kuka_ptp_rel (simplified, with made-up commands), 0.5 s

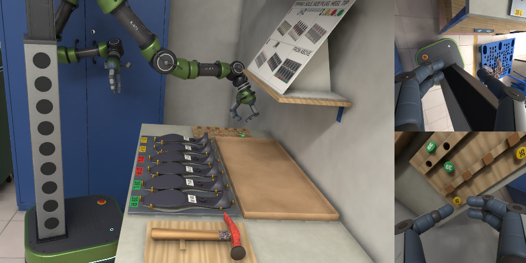R joints 3 36 54 -32 -65 -124, 716 -313 854, 0 0 -100, -61 79 0, 20, tips 0 -19 129, 12 18 130, -12 18 131. L joints -16 -35 138 65 -99 90, 197 27 932, -3 -42 -91, -43 -81 39, 58, tips 0 39 146, 12 -37 147, -12 -37 147. Torso joints 654. Base. Camera -158 -1576 1321, 43 84 -33, 90 -42 9

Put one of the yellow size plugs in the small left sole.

R: PTP_REL {A1 0.34, A2 2.80, A3 -8.28, A4 -0.30, A5 5.42, A6 1.37}
L: GRIP(58.3)
